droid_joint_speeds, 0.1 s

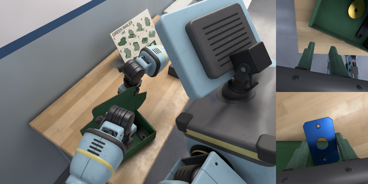R joints 117 4 -87 87 79 -91 82, 508 55 151, 21 1 -98, 0 -100 -1, 54. L joints 138 68 -99 141 101 -90 72, 337 266 180, 6 0 -100, -1 -100 0, 30. Torso joints 412. Base. Camera 97 444 834, 44 -50 -75, -75 -66 0

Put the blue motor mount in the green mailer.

[0.00, 0.00, 0.00, -0.01, 0.00, 0.00, -0.01, 0.60, -0.01, -0.01, 0.00, -0.01, 0.00, 0.00, -0.01, 0.72, 0.000, -0.017, 0.030, 0.00]
